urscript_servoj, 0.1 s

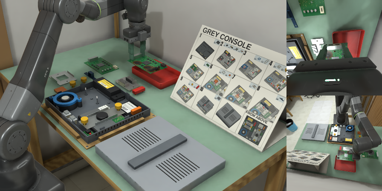R joints -13 50 43 0 87 -70, 716 80 92, 0 0 -100, 99 -13 0, 47. Torso joints 300. Base. Camera -286 -892 734, 63 58 -52, 68 -73 0
servoj([-0.2199, 0.8802, 0.7464, -0.0006, 1.5175, -1.2164])
rq_move(146)
set_torso([0.300])
set_base([0.000, 0.000, 0.0000])

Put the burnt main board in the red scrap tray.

servoj([-0.1994, 0.9922, 0.5445, -0.0025, 1.6020, -1.2368])
rq_move(169)
